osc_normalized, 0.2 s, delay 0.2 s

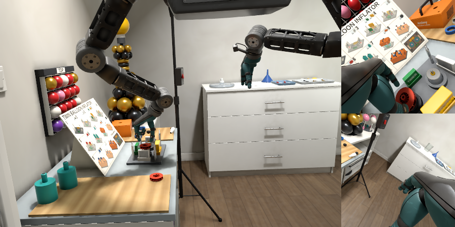R 370 -139 324, 0 0 -100, 100 -1 0, 96, tips 15 -12 123, 21 106 124, 4 106 125, -13 107 122. L 337 326 98, -1 1 -100, -23 -97 0, 27, tips 15 -18 125, 15 -76 126, 6 -44 74, -10 -40 66. Base. Camera -834 117 476, 97 7 -22, 6 -100 -6

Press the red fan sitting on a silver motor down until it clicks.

[0.000, 0.000, 0.000, 0.000, 0.000, 0.000, -1.00, 0.000, 0.000, 0.000, 0.000, 0.000, 0.000, 0.000, 0.000, 0.000, 0.000, 0.000, 0.000, 0.000, 0.000, -0.007, 0.000, 0.000, 0.000, 0.65, -0.001, -0.011, -0.003, 0.000, 0.014, -0.003, 0.000, 0.000, 0.000, 0.000, 0.000, 0.000, 0.000, 0.000, 0.000]
